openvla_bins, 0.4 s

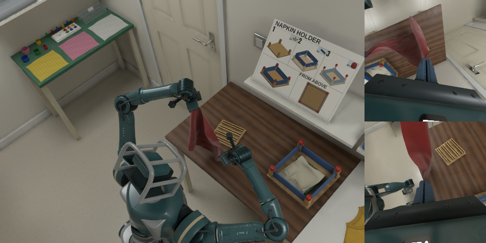R 197 152 1541, -21 9 97, 84 -50 22, 2. L 56 -71 1540, 20 31 93, -23 -91 35, 2. Base. Camera 2369, -14 -61 -78

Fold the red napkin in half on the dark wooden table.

132 137 98 98 136 108 1 116 150 129 125 153 176 12 128 128 128
